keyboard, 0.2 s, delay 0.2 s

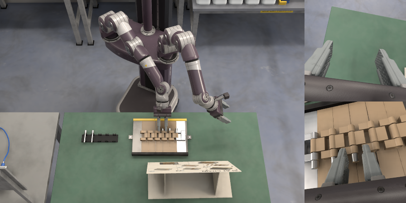R 24 1737 866, -1 70 -72, -100 0 1, 27. L 356 1614 885, 67 74 0, -1 1 -100, 77. Base. Camera 1775, -2 86 51, 100 2 0

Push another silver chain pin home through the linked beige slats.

R> a11 r26
